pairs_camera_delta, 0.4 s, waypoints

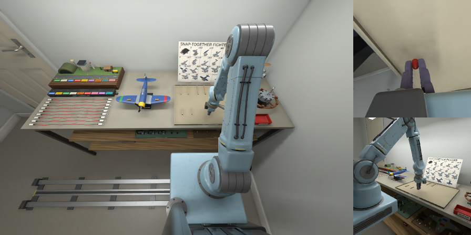R 223 -31 809, 0 53 85, 17 -84 52, 12. Base. Camera 722, 0 -53 -85

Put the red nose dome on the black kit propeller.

position x=-128 y=-11 z=-1 rotation rx=+24.2 ry=-4.9 rz=-0.2 grip=-12 | base forward=+0 left=+0 turn_left=+0.0
